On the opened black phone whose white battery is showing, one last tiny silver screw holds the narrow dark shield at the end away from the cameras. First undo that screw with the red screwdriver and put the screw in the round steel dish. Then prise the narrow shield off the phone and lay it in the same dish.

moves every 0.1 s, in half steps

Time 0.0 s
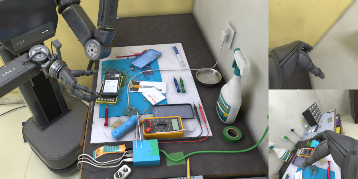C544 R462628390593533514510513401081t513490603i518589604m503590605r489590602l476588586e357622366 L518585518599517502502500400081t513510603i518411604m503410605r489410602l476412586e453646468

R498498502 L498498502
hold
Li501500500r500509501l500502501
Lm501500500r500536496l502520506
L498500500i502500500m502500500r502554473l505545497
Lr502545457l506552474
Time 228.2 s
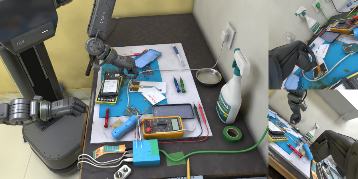C544 R448656383563577513575436515000t518537568i515540604m505536562r492534555l481533550e330643375 L493658429526596496404527511000t515466590i517455591m505462554r492465548l482465544e474568482

R503488516500504500500 L638466534494508456500e548530571
R506478533500508500500 L638470534494510456500e553546580
R511464559500512498500 L639472535494510458500e552556584
R514454579500518498500 L641476535493510463500e546558583
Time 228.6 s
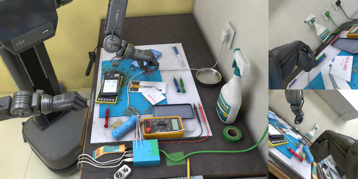C544 R450652389563577511576436513000t518537568i515540604m505536562r492534555l481533550e331644376 L516653433547588492413547515000t515466590i517455591m505462554r492465548l482465544e482573493

R519452592500522498500 L643480535495508470500e540558584
R520456598500524498500 L645484534496508480500e534562587
R521464602499524496500 L647488534499510492500e529566590
R521472604499522496500 L649490534500510502500e523570583
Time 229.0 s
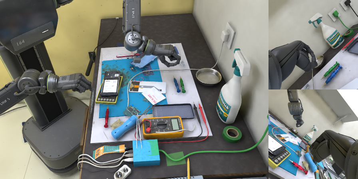C544 R453646404565576503576435504000t518537568i515540604m505536562r492534555l481533550e339658387 L539651438554583488419555518000t515466590i517455591m505462554r492465548l482465544e488582507

R521478606499522496500 L649492536504510513500e517566568
R522482608499520496500 L649494536508508523500e512560541
R522486610500520498500 L643498535510508535500e506552513
R522488606500518498500e567538598 L631500529510508541500e504548479
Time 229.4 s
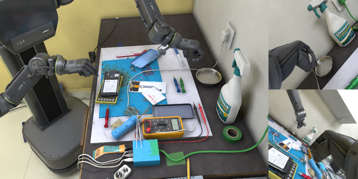C544 R457644421566575496575434495000t518537568i515540604m505536562r492534555l481533550e350669404 L562651443541591491413542524000t515466590i517455591m505462554r492465548l482465544e490591515

R519490592500516498500e555520569 L608500523507508539500e502542457
R513492573500512498500e543504537 L584498515504508534500
R508496553500508498500e531498515 L558498508502506524500
R505496536e523496502 L537496503501504514500
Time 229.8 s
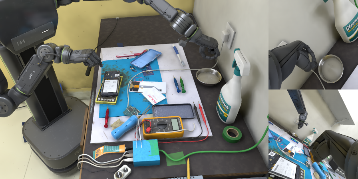C544 R460643433566575491574433490000t518537568i515540604m505536562r492534555l481533550e358671413 L575652446523597493407524529000t515466590i517455591m505462554r492465548l482465544e490597509

R502498520e514496497 L518496501
Re508498499 L506496501500500502500
hold
hold
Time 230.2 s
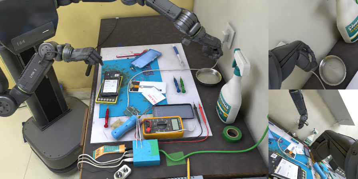C544 R460643435566575491574433490000t518537568i515540604m505536562r492534555l481533550e360671413 L577652446522597493407523529000t515466590i517455591m505462554r492465548l482465544e490598505

hold
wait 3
R496498499 L494498499
hold
L494496499
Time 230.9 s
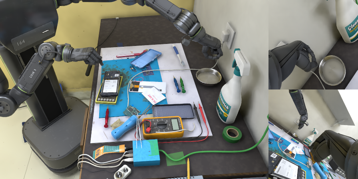C544 R460643434566574491574433490000t518537568i515540604m505536562r492534555l481533550e360671413 L576652446522597493407523529000t515466590i517455591m505462554r492465548l482465544e490598505

hold
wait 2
R498500498 L496498501
R498508498e500508498 L496506501e499512494
R498524500e500522498 L496522501e499526494
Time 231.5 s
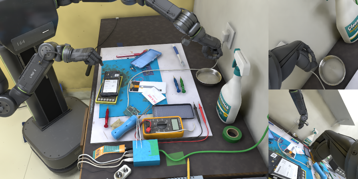C544 R460643434566574491574433490000t518537568i515540604m505536562r492534555l481533550e360671413 L576652446522597493407523529000t515466590i517455591m505462554r492465548l482465544e490598505

R498544500e498540498 L496542501e499544494
R498560500e494552501 L496558501e499560494
R498564500e494558501 L496564501e499564494
R496562501500502500500e496558501 L496560501e499564494
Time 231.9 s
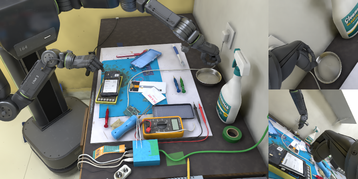C544 R460652434566574491574433490000t518537568i515540604m505536562r492534555l481533550e359678413 L576661446522597493407523529000t515466590i517455591m505462554r492465548l482465544e490606505

R496556501e500556500 L496554501e499560494
R496548499e506554497 L496546499e499556496
R498534498e509544496 L496532501e500544498
hold
